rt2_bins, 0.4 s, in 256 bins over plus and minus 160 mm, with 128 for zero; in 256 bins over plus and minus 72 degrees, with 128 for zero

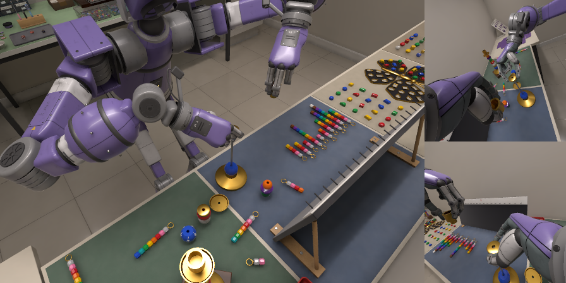R 463 -4 212, -13 69 -71, 98 17 0, 17, tips 15 24 124, 15 68 125, 7 45 63, -10 43 56. L 471 129 286, 0 0 -100, -51 86 0, 22, tips 14 -28 124, 24 -64 125, 6 -64 125, -11 -43 56. Base. Camera 797 -315 666, -54 40 -74, 62 78 -3

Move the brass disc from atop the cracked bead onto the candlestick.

0 128 128 78 128 128 128 250 128 128 128 128 128 128 128 128 128 128 128 128 128 128 128 128 128 128 237 128 128 128 128 128 128 128 128 128 128 128 128 128 128 128
